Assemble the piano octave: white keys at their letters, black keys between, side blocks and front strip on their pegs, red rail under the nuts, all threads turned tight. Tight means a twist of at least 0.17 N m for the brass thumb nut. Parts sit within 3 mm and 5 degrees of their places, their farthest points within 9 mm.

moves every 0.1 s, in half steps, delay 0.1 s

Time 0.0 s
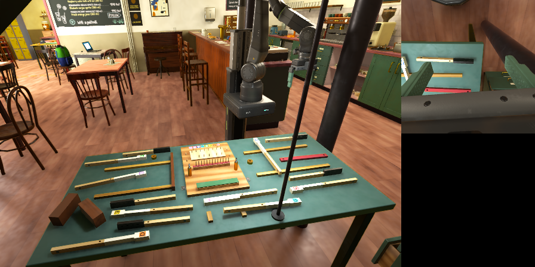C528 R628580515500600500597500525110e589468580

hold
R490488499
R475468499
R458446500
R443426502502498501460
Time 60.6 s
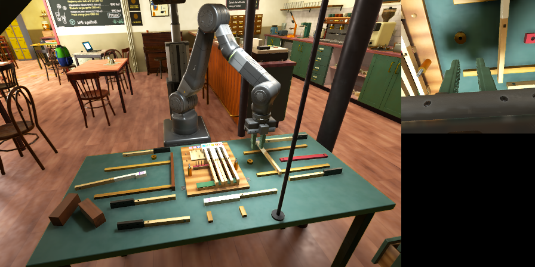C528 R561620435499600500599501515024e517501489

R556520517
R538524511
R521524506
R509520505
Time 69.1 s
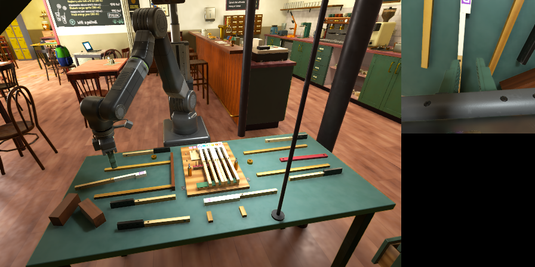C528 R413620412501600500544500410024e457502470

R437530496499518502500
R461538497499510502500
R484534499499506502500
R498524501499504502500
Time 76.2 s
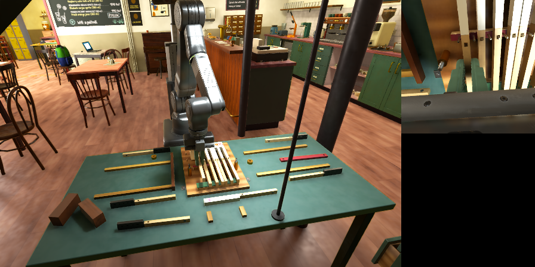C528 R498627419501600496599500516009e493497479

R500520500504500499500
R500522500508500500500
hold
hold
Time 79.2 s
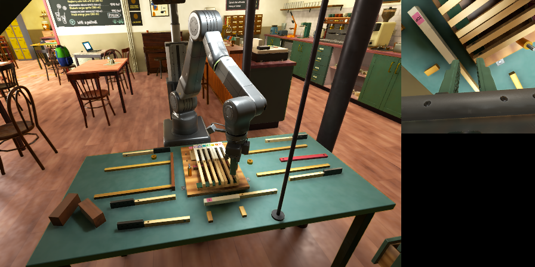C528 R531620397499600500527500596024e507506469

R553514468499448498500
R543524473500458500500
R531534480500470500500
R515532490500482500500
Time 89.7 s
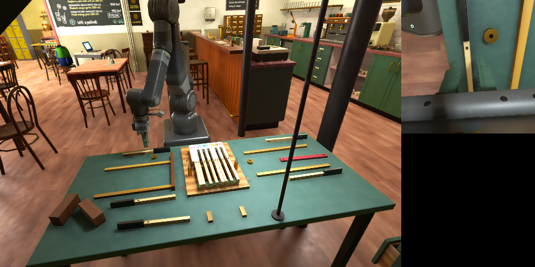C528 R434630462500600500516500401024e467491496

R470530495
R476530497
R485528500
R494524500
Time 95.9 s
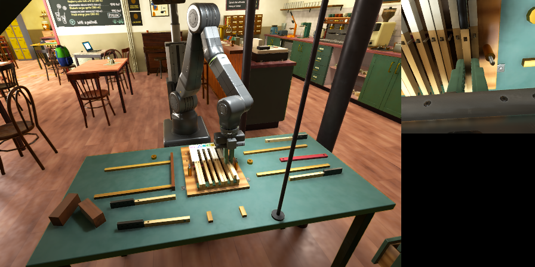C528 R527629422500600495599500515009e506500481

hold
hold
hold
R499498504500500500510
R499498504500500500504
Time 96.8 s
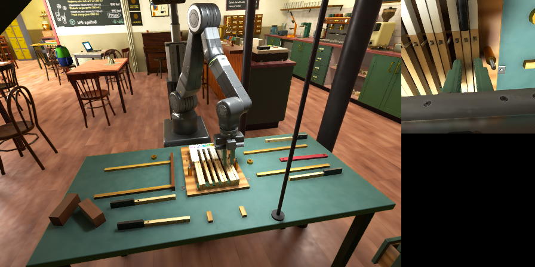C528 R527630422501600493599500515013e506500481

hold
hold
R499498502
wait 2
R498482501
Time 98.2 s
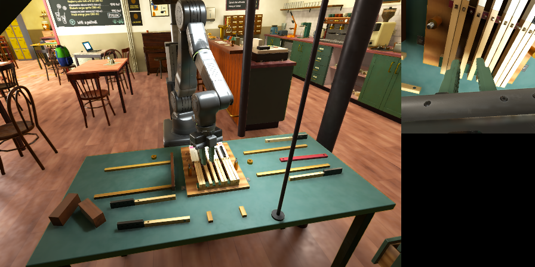C528 R504620411503600495584500555024e494497481

R418500461501444502500
R417500463501444502500
R418498461501444502500
R418498461499444502500
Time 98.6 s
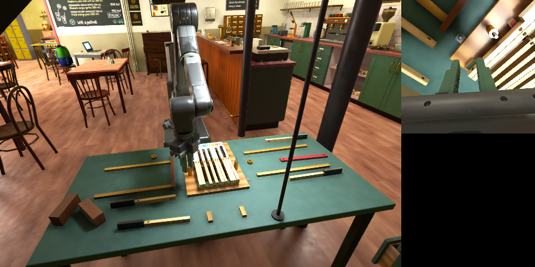C528 R486620402503600499554499584024e487499473

R418500461499446504500
R417500463501446504500
R418502461501446504500
R420510462499452502500
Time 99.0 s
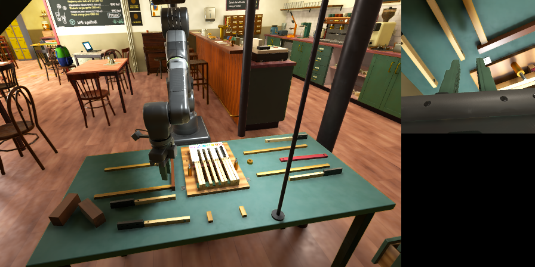C528 R467620393502600500515499599024e480503465

R425516465499460502500
R443526475499472502500
R463534485499482502500
R481532492498490501500
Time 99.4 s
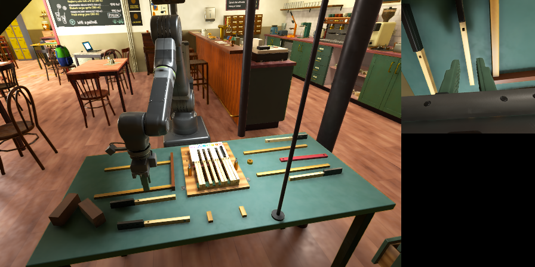C528 R453625386501600501489499599024e473509457

R496522499498494501500
R501510502
R501502502
hold
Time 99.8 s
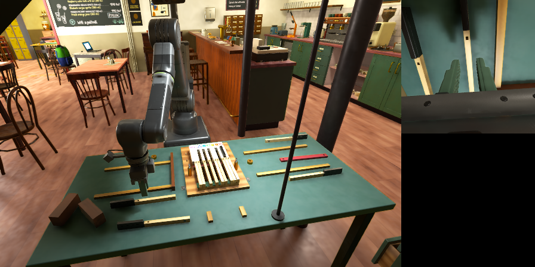C528 R451629385500600500484500599024e472511453

hold
hold
R502498501
R504498501
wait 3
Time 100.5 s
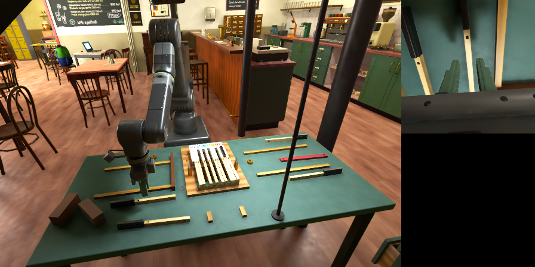C528 R451629385500600500485500599024e472511453

R507518504
R515538506
R513542504
R508534502
R503524503
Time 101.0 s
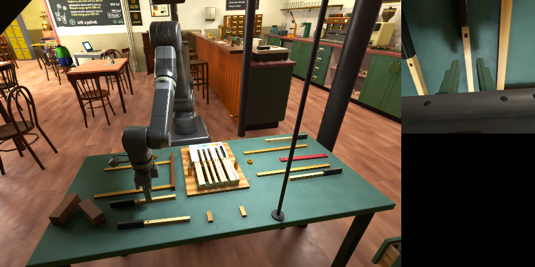C528 R454636386500600500485500599024e473514450

R501516502
hold
R499500502
R499498502500500500476
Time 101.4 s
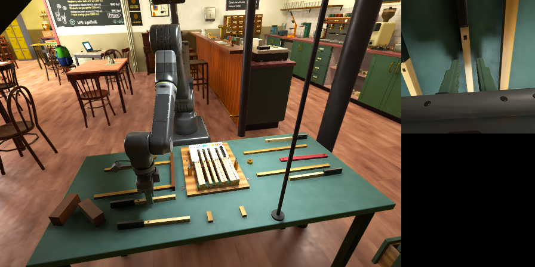C528 R454640386500600500485500599024e473515448

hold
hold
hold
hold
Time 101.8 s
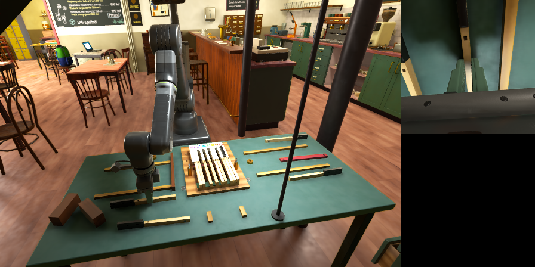C528 R454640386500600500485500599009e473515448

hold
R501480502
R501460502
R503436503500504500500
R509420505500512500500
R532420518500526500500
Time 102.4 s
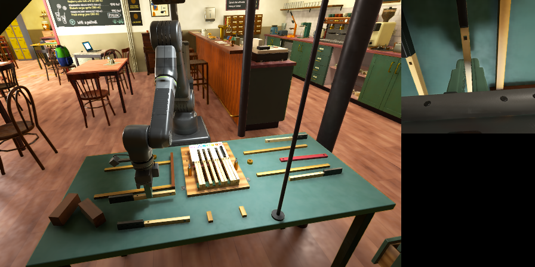C528 R454632386500600500486500599009e474512453

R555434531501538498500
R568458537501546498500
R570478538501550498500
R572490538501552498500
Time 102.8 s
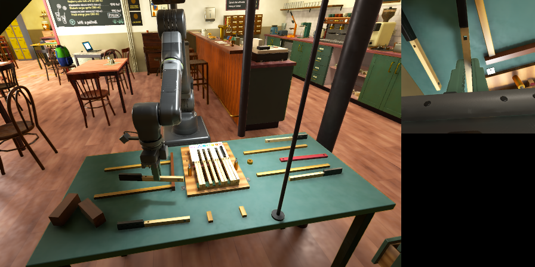C528 R464618391501600500513500599009e478504464

R572496538499552498500
R570498538499552498500
R570500538499552498500
R572498540499552498500
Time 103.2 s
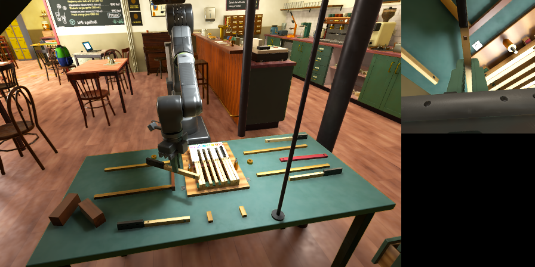C528 R478617398501600499546501589009e485500472

R572498540499552498500
R570498538499552498500
R570500538501552498500
R572500540501552498500
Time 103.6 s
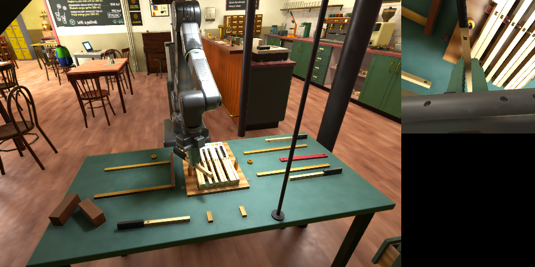C528 R496617407502600497580501561009e490497479

R572502540498552499500
R570506538498544499500
R566510536499534498500
R554516530499522498500
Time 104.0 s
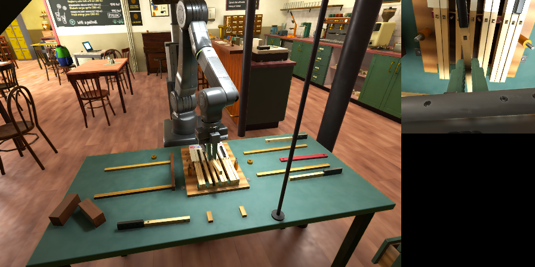C528 R512618416500600495596501527009e496496484

R539522522501514498500
R523522513
R510518507500502500500
R501510502
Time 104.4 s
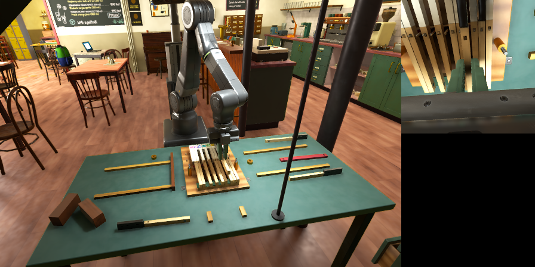C528 R521622420501600495599500516009e501497484

hold
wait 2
R499498502
hold
R498498501
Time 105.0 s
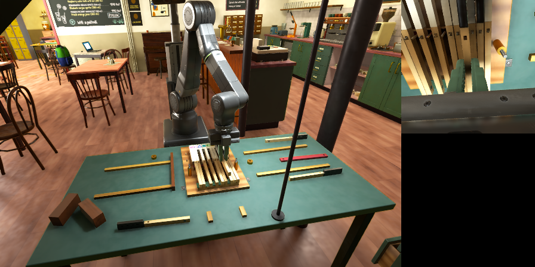C528 R522624421501600495599500515009e501498483

hold
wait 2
R498504501
R498510501
R499514502
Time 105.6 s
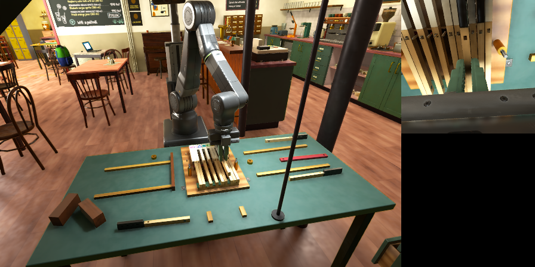C528 R522624421501600495599500515009e502498483

R499514502
R500516500
R498516501
R498514501496500499500
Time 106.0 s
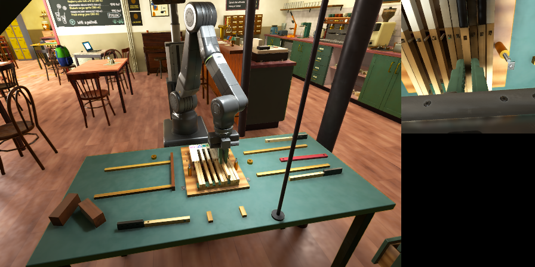C528 R522628421501600495599500515009e503499481

R499510504494500498500
R499506504
hold
hold
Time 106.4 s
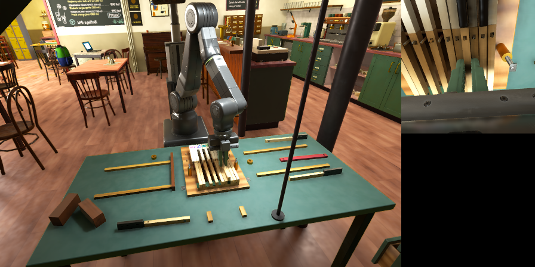C528 R522630420501600492599500515009e504499480

R499498504
R499498502500500500500
hold
hold
hold
R499498502500500500510
R499498502500500500504
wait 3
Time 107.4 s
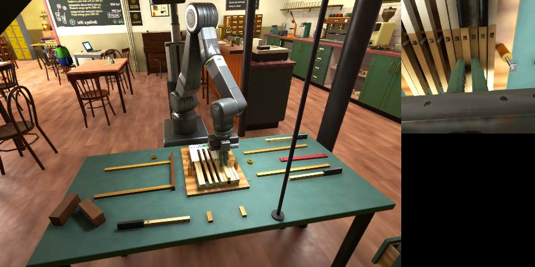C528 R522630420501600492599500515009e504499480

hold
hold
hold
hold
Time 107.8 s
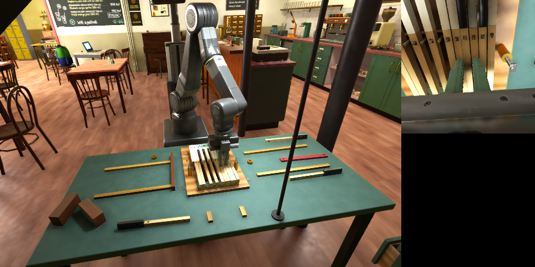C528 R522630421501600492599500515013e504499480

hold
hold
R498500501
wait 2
R498482501
R495464496500496500500
R477454479500488500500
R456456458502480501511
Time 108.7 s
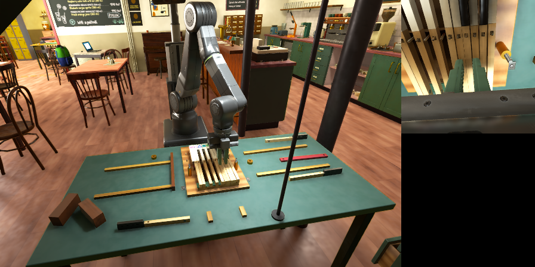C528 R521627420501600492599500517013e502498482

R440470441502466501500
R434484433502454501500
R434494433501448502500
R438498436501446502500
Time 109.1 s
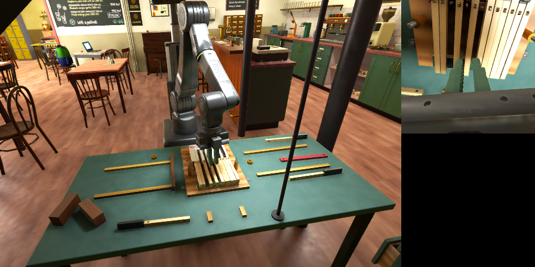C528 R509620408503600494592500540016e496498478

R437500438501446502500
R437500438501446502500
R439500438501446502500
R439498438501446502500
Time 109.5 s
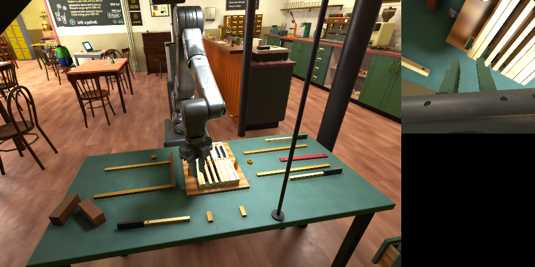C528 R496620394504600497568500573024e491503467

R437498438501446504500
R437498438501448504500
R437500438499448502500
R437504438499448502500
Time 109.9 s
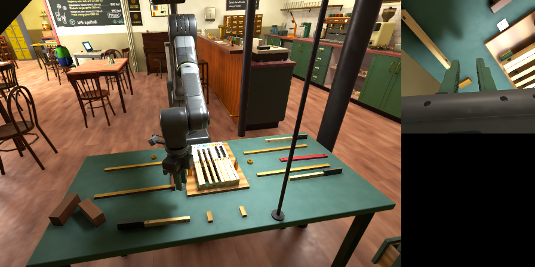C528 R484620381502600499538500593024e486509456

R441510439499452504500
R446518444499462504500
R458528458499474502500
R474534474500484500500
